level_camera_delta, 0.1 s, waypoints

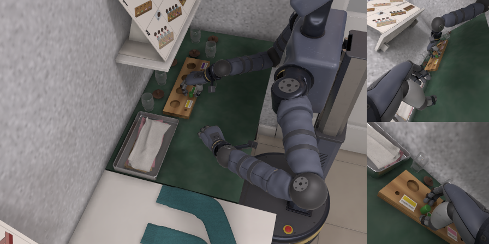R -29 1328 1195, -15 99 7, -96 -17 24, 30, tips 15 24 124, 24 69 125, 6 69 125, -10 41 62, -21 39 56. L 54 1216 848, -11 94 33, 29 35 -89, 40, tips 15 -19 124, 21 -74 125, 4 -74 126, -13 -75 122, -28 -77 110. Base. Camera 1372, -4 79 61, 100 5 0

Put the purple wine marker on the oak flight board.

R500495500500500500501t500499500i500500500m500500500r500500503l500500503 L500500500500500500499t500499500i500501500m500500500l500500500 B500500500
